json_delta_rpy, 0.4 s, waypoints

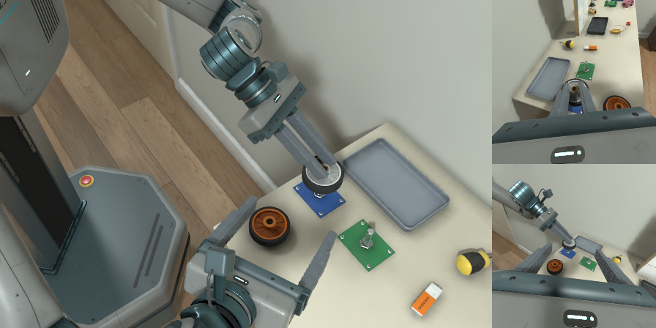R 603 -271 1008, 29 88 -37, 95 -31 1, 109. L 647 -79 896, 71 -29 -64, -37 -93 1, 23. Camera 614 -619 1619, -12 58 -81, 98 18 -1

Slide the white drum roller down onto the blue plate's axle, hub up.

{"right": {"position": {"x": -0.1, "y": 0.2, "z": 0.5}}, "left": {"position": {"x": 0.2, "y": 0.5, "z": -9.6}, "grip": 0.00}}
